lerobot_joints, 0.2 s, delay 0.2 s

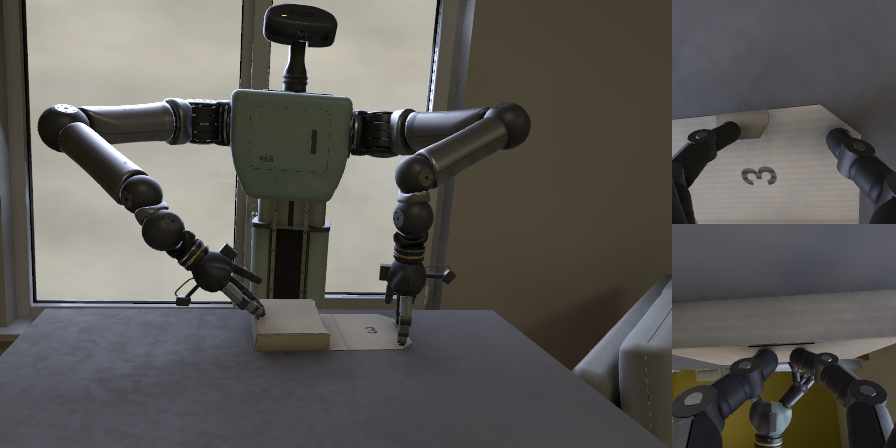R joints 86 44 -110 104 -30 25 -36, 478 -19 876, -14 75 -64, -98 -19 -1, 8, tips 0 -14 145, 23 102 129, 0 12 147, -23 103 129. L joints 104 48 -120 110 -71 6 -33, 459 272 848, -10 1 -100, 99 -4 -10, 64, tips 0 41 145, 23 -100 132, 0 -40 146, -23 -102 129. Torso joints 703. Base. Camera 1494 110 1255, -98 1 -19, 0 100 7
{"right_j1.pos": 86.4, "right_j2.pos": 44.1, "right_j3.pos": -109.7, "right_j4.pos": 103.9, "right_j5.pos": -29.7, "right_j6.pos": 24.6, "right_j7.pos": -36.4, "right_grip.pos": 6, "right_thumb_x.pos": 0.0, "right_thumb_y.pos": -13.8, "right_thumb_z.pos": 145.1, "right_index_x.pos": 23.0, "right_index_y.pos": 102.3, "right_index_z.pos": 129.5, "right_middle_x.pos": 0.0, "right_middle_y.pos": 12.0, "right_middle_z.pos": 146.8, "right_ring_x.pos": -23.0, "right_ring_y.pos": 102.6, "right_ring_z.pos": 128.9, "left_j1.pos": 103.6, "left_j2.pos": 47.8, "left_j3.pos": -120.3, "left_j4.pos": 110.0, "left_j5.pos": -71.1, "left_j6.pos": 6.5, "left_j7.pos": -32.6, "left_grip.pos": 51, "left_thumb_x.pos": 0.0, "left_thumb_y.pos": 41.4, "left_thumb_z.pos": 144.7, "left_index_x.pos": 23.0, "left_index_y.pos": -99.7, "left_index_z.pos": 131.8, "left_middle_x.pos": 0.0, "left_middle_y.pos": -40.3, "left_middle_z.pos": 146.4, "left_ring_x.pos": -23.0, "left_ring_y.pos": -102.5, "left_ring_z.pos": 129.2, "t1.pos": 703.4, "forward.pos": 0.0, "left.pos": 0.0, "turn_left.pos": 0.0}

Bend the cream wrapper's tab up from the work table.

{"right_j1.pos": 86.2, "right_j2.pos": 43.7, "right_j3.pos": -109.9, "right_j4.pos": 103.5, "right_j5.pos": -29.9, "right_j6.pos": 24.5, "right_j7.pos": -36.3, "right_grip.pos": 11, "right_thumb_x.pos": 0.0, "right_thumb_y.pos": -18.8, "right_thumb_z.pos": 147.0, "right_index_x.pos": 23.0, "right_index_y.pos": 102.8, "right_index_z.pos": 129.4, "right_middle_x.pos": 0.0, "right_middle_y.pos": 12.4, "right_middle_z.pos": 147.0, "right_ring_x.pos": -23.0, "right_ring_y.pos": 102.9, "right_ring_z.pos": 128.7, "left_j1.pos": 105.1, "left_j2.pos": 53.0, "left_j3.pos": -119.1, "left_j4.pos": 116.3, "left_j5.pos": -72.4, "left_j6.pos": 3.8, "left_j7.pos": -23.1, "left_grip.pos": 51, "left_thumb_x.pos": 0.0, "left_thumb_y.pos": 42.1, "left_thumb_z.pos": 145.1, "left_index_x.pos": 23.0, "left_index_y.pos": -103.0, "left_index_z.pos": 128.6, "left_middle_x.pos": 0.0, "left_middle_y.pos": -40.2, "left_middle_z.pos": 145.9, "left_ring_x.pos": -23.0, "left_ring_y.pos": -102.9, "left_ring_z.pos": 129.6, "t1.pos": 702.9, "forward.pos": 0.0, "left.pos": 0.0, "turn_left.pos": 0.0}
